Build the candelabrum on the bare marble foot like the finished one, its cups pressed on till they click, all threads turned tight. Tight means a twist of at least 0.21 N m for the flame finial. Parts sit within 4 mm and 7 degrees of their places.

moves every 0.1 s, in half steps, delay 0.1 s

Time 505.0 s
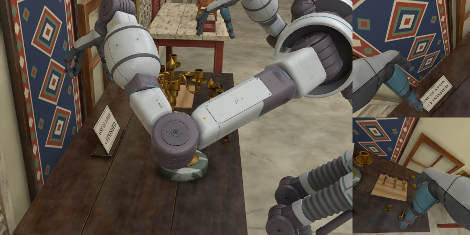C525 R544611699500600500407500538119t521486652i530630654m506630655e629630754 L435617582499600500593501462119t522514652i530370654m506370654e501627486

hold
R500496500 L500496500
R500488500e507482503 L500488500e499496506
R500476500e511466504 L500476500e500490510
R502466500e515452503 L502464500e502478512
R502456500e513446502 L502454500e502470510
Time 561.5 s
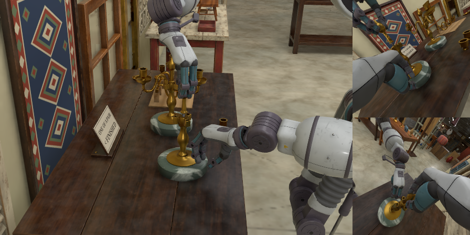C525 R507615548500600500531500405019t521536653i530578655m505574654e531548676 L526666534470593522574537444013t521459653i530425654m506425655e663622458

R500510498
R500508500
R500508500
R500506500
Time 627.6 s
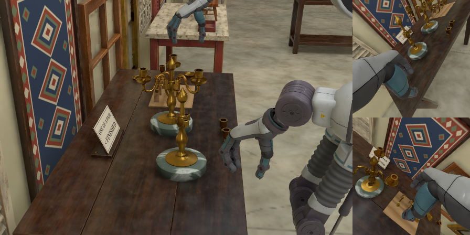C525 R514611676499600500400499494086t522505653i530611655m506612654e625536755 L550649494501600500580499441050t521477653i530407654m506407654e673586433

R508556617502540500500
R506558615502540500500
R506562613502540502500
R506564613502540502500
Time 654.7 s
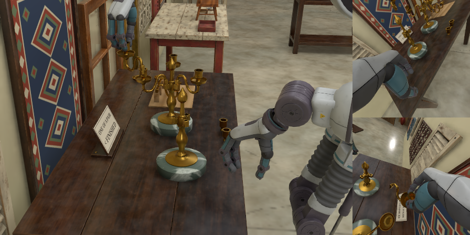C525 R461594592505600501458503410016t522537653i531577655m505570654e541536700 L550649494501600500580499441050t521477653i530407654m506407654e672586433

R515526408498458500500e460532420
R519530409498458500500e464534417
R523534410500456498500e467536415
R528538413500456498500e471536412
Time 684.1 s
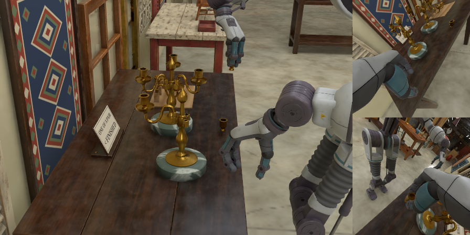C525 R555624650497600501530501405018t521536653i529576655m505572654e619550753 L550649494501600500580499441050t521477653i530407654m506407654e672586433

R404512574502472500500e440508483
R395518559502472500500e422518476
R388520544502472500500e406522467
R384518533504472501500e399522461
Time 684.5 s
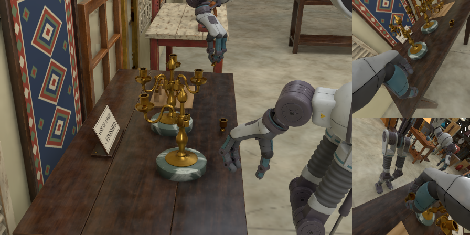C525 R538626665497600500548502412018t521536653i529576655m505572654e610551751 L550649494501600500580499441050t521477653i530407654m506407654e672586433

R380516521504472501500e393520451
R382518511502470502500e390520446
R387516504502472502500e395518441
R396516498503476504500e405514441
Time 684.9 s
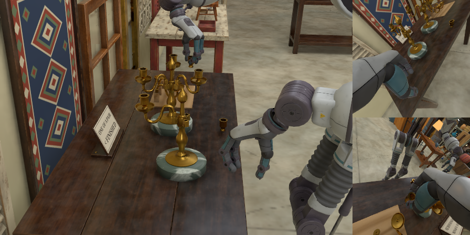C525 R512630670496600499566502425018t521536653i529576655m505572654e584556739 L550649494501600500580499441050t521477653i530407654m506407654e672586433

R420508495503482504500
R448506496502488502500
R477506498502494502500
hold
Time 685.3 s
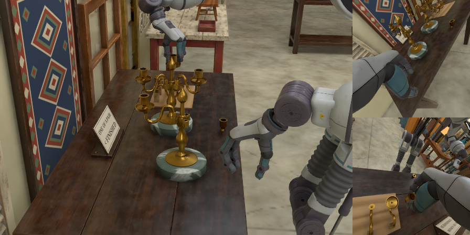C525 R498632670496600500574503433018t521536653i529576655m505571654e573558731 L550649494501600500580499441050t521477653i530407654m506407654e672586433

hold
hold
hold
hold
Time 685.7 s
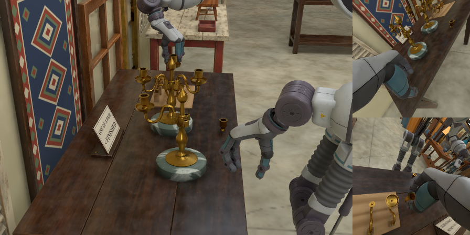C525 R498632670495600500575504433018t521536653i529576655m505571654e574557731 L550649494501600500580499441050t521477653i530407654m506407654e672586433

R510510508
R522524520502500500500
R535546532502500498500
R537560536502500498500
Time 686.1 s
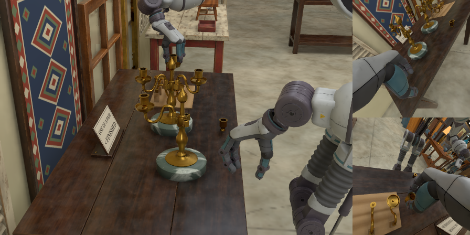C525 R499634671495600501575504434018t521536653i529576655m505571654e575558732 L550649494501600500580499441050t521477653i530407654m506407654e672586433

R527568525502500498500e516520507
R510568510e501520496
R500552500e492516491
R500532498
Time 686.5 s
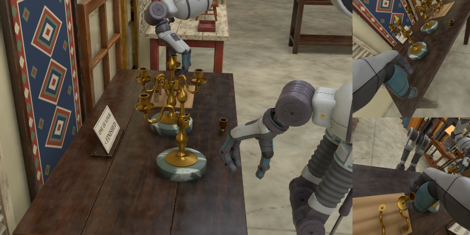C525 R505648676497600502575504434018t521536653i529576655m505571654e578563733 L550649494501600500580499441050t521477653i530407654m506407654e672586433

R500514500
hold
R500498500
hold
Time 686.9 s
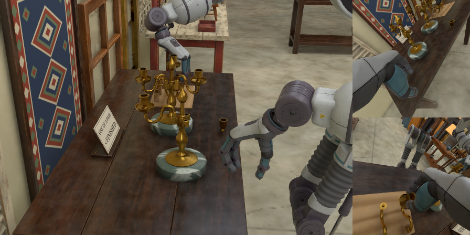C525 R505651676497600502575504434018t521536653i529576655m505571654e578564733 L550649494501600500580499441050t521477653i530407654m506407654e672586433

hold
hold
R500500500
R500502500
R500504500
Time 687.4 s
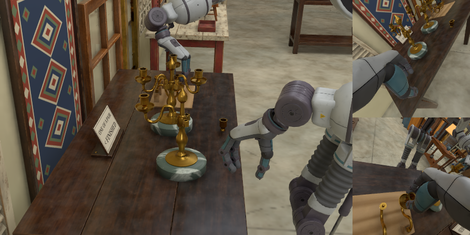C525 R505651676497600502575504434018t521536653i529576655m505572654e578564733 L550649494501600500580499441050t521477653i530407654m506407654e672586433

R500506500
R500508500
R500508500
R500508500
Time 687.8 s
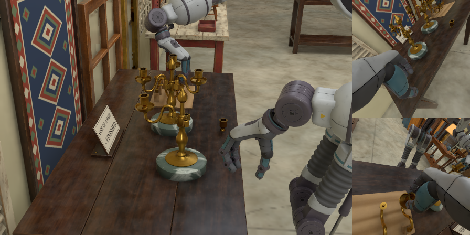C525 R505652676497600502575504434018t521536653i529576655m505571654e578564733 L550649494501600500580499441050t521477653i530407654m506407654e672586433

R500508500
R500508500
hold
hold
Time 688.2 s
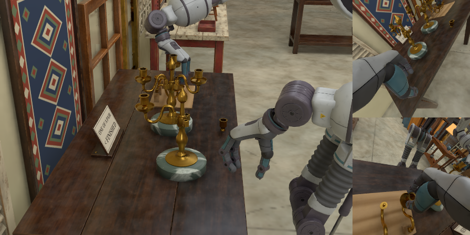C525 R505654676497600502575504434018t521536653i529576655m505572654e578565732 L550649494501600500580499441050t521477653i530407654m506407654e672586433

hold
R500502500t503525492i500481493
R500506500t504536486i500474489m501492496
R502510500t505537486m501491496
R502512500t505537486i499472489m501490496
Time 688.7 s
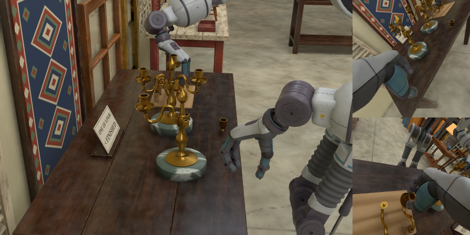C525 R504655676497600502575504434016t520537653i531576655m506571654e578566732 L550649494501600500580499441050t521477653i530407654m506407654e672586433

R502516500i497472488
R502520500
R502524502t509535486
R500526502t509536486m501497499
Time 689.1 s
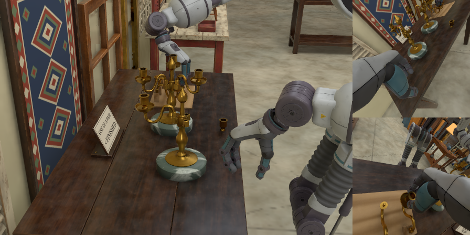C525 R505656676496600502575504434013t519538653i526577655m506566652e578566732 L550649494501600500580499441050t521477653i530407654m506407654e672586433

R501526504t505536485i504471489m501495497
R501526504
hold
hold
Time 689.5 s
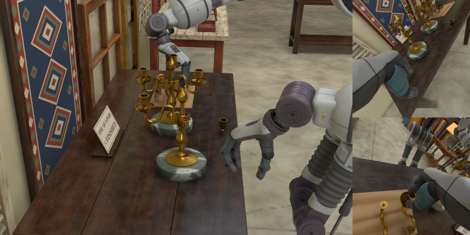C525 R505657676496600502575504434012t522538652i527578655m506564650e578567731 L550649494501600500580499441050t521477653i530407654m506407654e672586433

R503520504
R503520504500500498500
hold
hold
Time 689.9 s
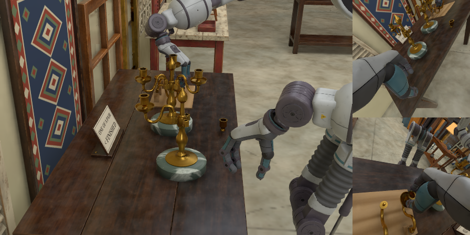C525 R505658676497600502574503433012t522538652i528578655m506564650e577567731 L550649494501600500580499441050t521477653i530407654m506407654e672586433

R501502504t503533488i501473490m500498500
R501486504t503531489i501474491
R500484502t503529490i502475491m500499500
Rt503529490i502476491
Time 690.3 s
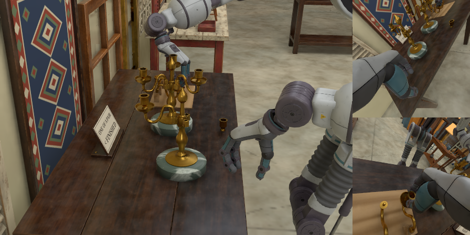C525 R504656676497600502574503433013t521538652i527578655m506564651e578567732 L550649494501600500580499441050t521477653i530407654m506407654e672586433

Rt503528490i501477492
R504496501i499478492
Rt503528490i499479492
Rt503528491
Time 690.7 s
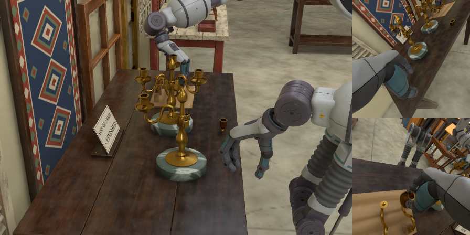C525 R504656676497600501574503433013t522537653i531576655m506564651e578567732 L549649494501600500580499441050t521477653i530407654m506407654e672586433

Ri498480493
R504496499
R500492502498500498500
R498490502
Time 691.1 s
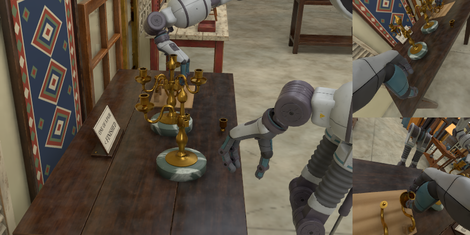C525 R504655676497600501574503433013t521537653i529577655m506564651e577567732 L550649494501600500580499441050t521477653i530407654m506407654e672586433

R500488502e496490501
R502488498
R502484500
R504486499t505527491
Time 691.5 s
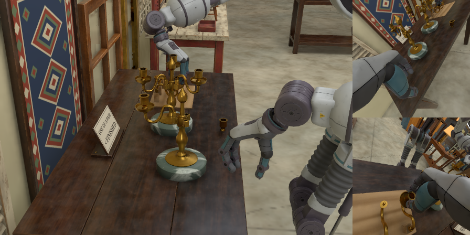C525 R503654676498600500574501433013t521537653i529577655m506564651e577565732 L549649495501600500580499441050t521477653i530407654m506407654e672586433

R504484499
R504480499
R504500499
Rt506529490i500481493
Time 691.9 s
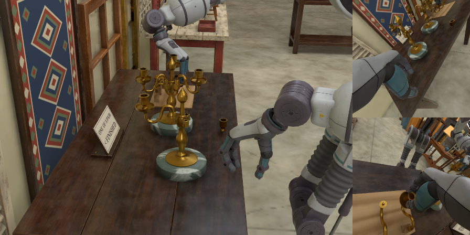C525 R503653676498600500574501433014t520536653i529576655m506564651e577565732 L549649495501600500580499441050t521477653i530407654m506407654e672586433

Rt503527491i500479493
hold
hold
L500500500
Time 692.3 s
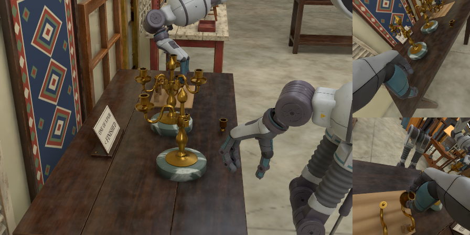C525 R504653676498600500574502433013t520537653i529577656m506565651e577565732 L550649494501600500580499441050t521477653i530407654m506407654e672586433

hold
R502500500
R504506499
R504510499502498502500
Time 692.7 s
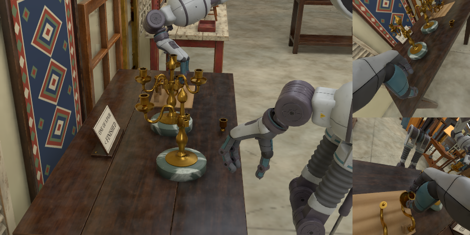C525 R504654676498600500574502433013t520537653i529577656m506565651e577565732 L550649494501600500580499441050t521477653i530407654m506407654e672586433

R504510499i500478491m500499499
R502506500502500502500
hold
hold
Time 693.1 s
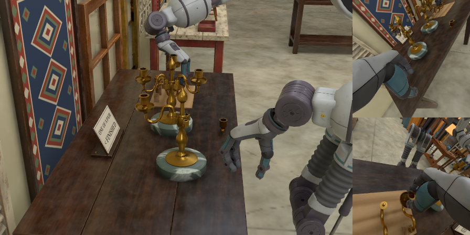C525 R504655676497600502574503433013t521538653i530578656m506565651e578566732 L550649494501600500580499441050t521477653i530407654m506407654e672586433

hold
R500500502
R498496502498498498500
R496494503
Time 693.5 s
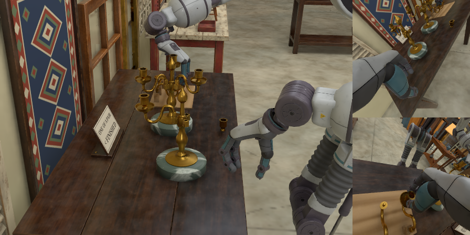C525 R504655676497600502574503433012t520538653i530578656m506565651e578566732 L550649494501600500580499441050t521477653i530407654m506407654e672586433

R498492500498500498500
R500492500
R500490500
R502486500
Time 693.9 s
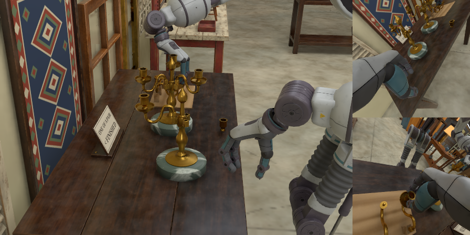C525 R504654676498600500574501433013t520538653i530577655m506565651e578566732 L550649494501600500580499441050t521477653i530407654m506407654e672586433

R502484500
R504482499t505525492i499477492
R504500499
hold
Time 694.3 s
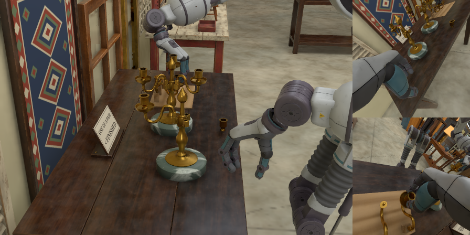C525 R503653677498600500574501433013t519537653i530576655m506565651e578565732 L549649494501600500580499441050t521477653i530407654m506407654e672586433

hold
hold
Rt506527491i499479492
hold
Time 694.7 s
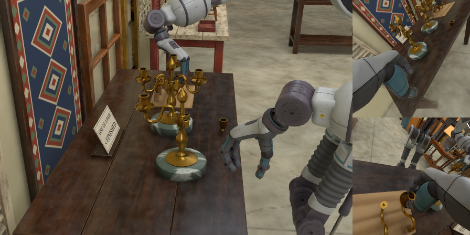C525 R504653677498600500574502433013t520537653i531576655m506565651e578566732 L550649494501600500580499441050t521477653i530407654m506407654e672586433

R502500498
R504502497502498500500
R504506497502498502500
R504508499502500502500
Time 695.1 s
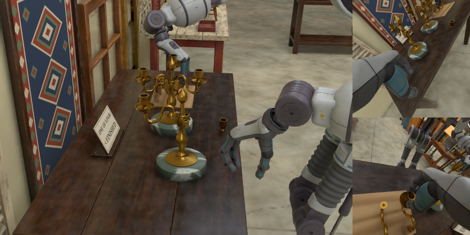C525 R504654676498600501575502434013t520537653i531577656m506564651e578566732 L550649494501600500580499441050t521477653i530407654m506407654e672586433

R504508499502500502500
Rt506525492i498477491
hold
hold
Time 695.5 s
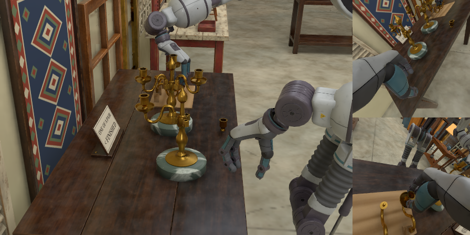C525 R505655676497600502575503434012t521538653i531577656m506564651e578566732 L550649494501600500580499441050t521477653i530407654m506407654e672586433

R498498502500500498500
R494494501499500494500
R492492502499500494500
R494492501499500496500
R496492501
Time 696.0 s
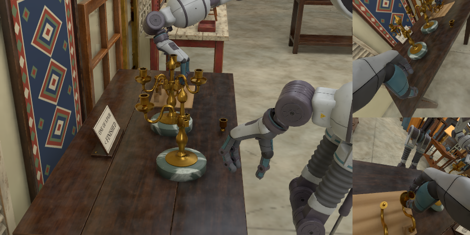C525 R504654676500600501575501434012t521538653i531578656m506564651e577567731 L550649494501600500580499441050t521477653i530407654m506407654e672586433

R498490500
R500488500
R502486500
R500486498
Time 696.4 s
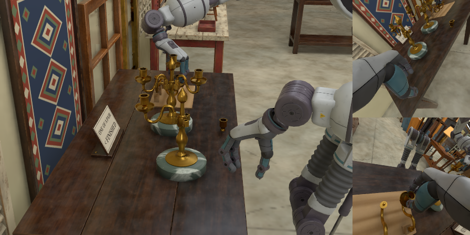C525 R503653677500600501575500434012t520538653i531577656m506565651e576566731 L550649494501600500580499441050t521477653i530407654m506407654e672586433

R500486500
R500490500
R502494500
hold
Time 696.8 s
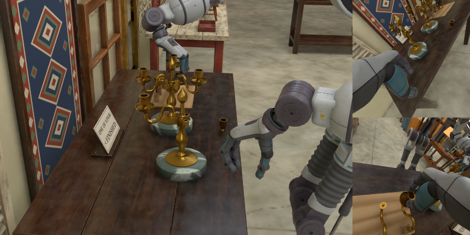C525 R503650677500600501575500434012t521538653i531577656m506564651e576565731 L550649494501600500580499441050t521477653i530407654m506407654e672586433

hold
hold
R500492500
R504484499500502500500
R526464487500506500500t507525492i498475491m500500501
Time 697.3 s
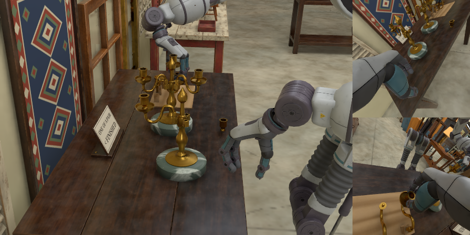C525 R504650676500600501575500434012t521538653i531577656m506564651e577565731 L550649494501600500580499441050t521477653i530407654m506407654e672586433

R554448473500510500500e541474535
R579446458500514500500e555470544
R592456448498516500500e561476543
R598468438498518500500e562486537
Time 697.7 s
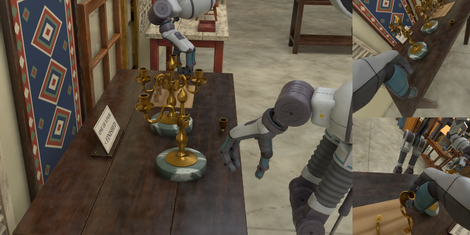C525 R512642672500600502571501429013t523538653i529578656m506564651e583561737 L550649494501600500580499441050t521477653i530407654m506407654e672586433

R595468433498518500500e559488531
R592470429498518498500t504525492e550490525
R591474425496516499500e543492520
R589474422496516499500e536494517
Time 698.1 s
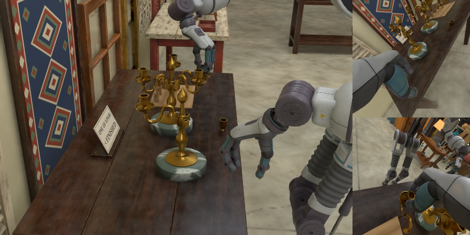C525 R531636659500600502562501421013t523538653i529578656m506564652e595558744 L550649494501600500580499441050t521477653i530407654m506407654e672586433

R584474417496518499500e527496513
R581476413498518498500e516500507
R576474408498518498500e506502501
R569474405498518500500e493506495
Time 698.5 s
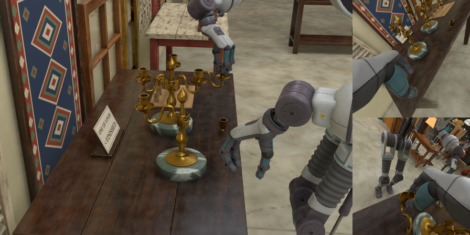C525 R548631643500600500552500415013t522538653i529578656m506564652e600557746 L550649494501600500580499441050t521477653i530407654m506407654e672586433

R564476400496518501500t503525492e482512489
R557476395496516501500e464518483
R549472393496516501500e450518473
R540474388498518500500e434524462
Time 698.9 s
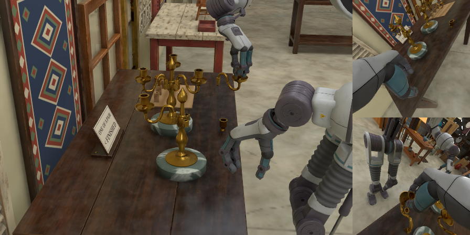C525 R561627624500600500541500409013t522538653i529578656m506564652e596559744 L550649494501600500580499441050t521477653i530407654m506407654e672586433

R533476386498518500500e423528452
R524476381496518501500e413530437
R516476381496516501500e404532427
R503478381496518501500e400534415
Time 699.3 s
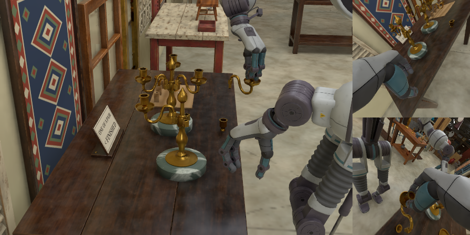C525 R568622602500600499530499405013t521538653i529577656m506564652e581564735 L550649494501600500580499441050t521477653i530407654m506407654e672586433

R495478381498518500500e400534405
R483478381498518500500e405532398
R475478381496516501500e412526393
R465482383496516501500e420524391
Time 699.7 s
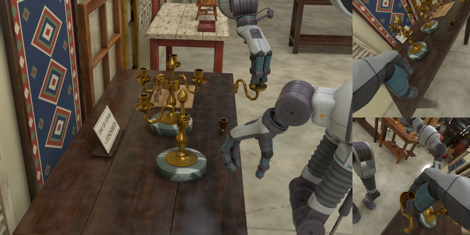C525 R567618579500600499519499402013t521538653i529577656m506564652e561571716 L550649494501600500580499441050t521477653i530407654m506407654e672586433

R458484386498518502500e426520392
R448484390498518502500e435514394
R443484393498518502500e443510397
R435486396498518502500e450506402
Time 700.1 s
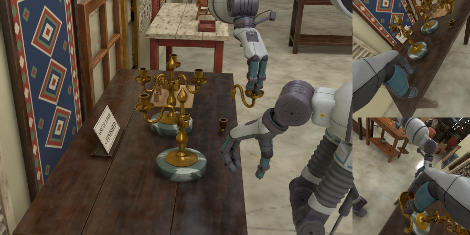C525 R558614554500600498506498400013t521538653i529577656m506564652e544575690 L550649494501600500580499441050t521477653i530407654m506407654e672586433

R430486401498518502500e457502406
R425488405496518503500t503524492i500475490m500499499e463500412
R419490408496518503500e467498415
R414494413499518504500
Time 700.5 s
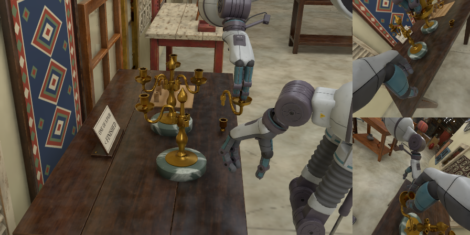C525 R546612537500600498495498400013t521538653i530577656m506564652e538575676 L550649494501600500580499441050t521477653i530407654m506407654e672586433

R409494420499518504500
R411498430498516502500
R415502441498514502500
R434506462498512502500
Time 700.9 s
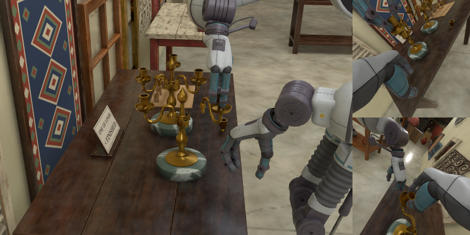C525 R529612521499600497484497401013t519537653i531576655m506565651e533574661 L550649494501600500580499441050t521477653i530407654m506407654e672586433

R453508480
R477506494498504502500t506524492
hold
R500498500
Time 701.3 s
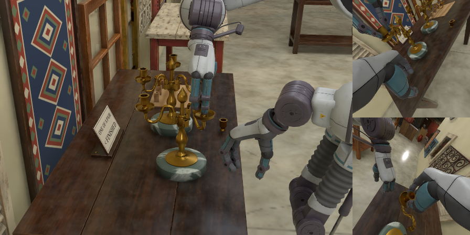C525 R519613516498600497478496402013t519537653i531576655m506565651e532575656 L550649494501600500580499441050t521477653i530407654m506407654e672586433

hold
hold
Rt507525492
hold
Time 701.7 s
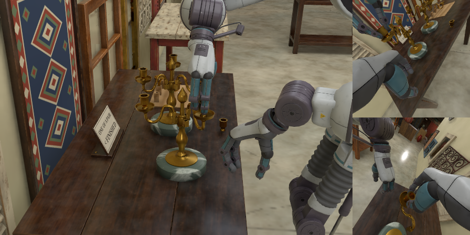C525 R519613516498600496478496403013t520537653i531576655m506565651e532575656 L550649494501600500580499441050t521477653i530407654m506407654e672586433

R498500509502502502500
R492504522502506502500
R490508531503506504500
R491512526502506502500
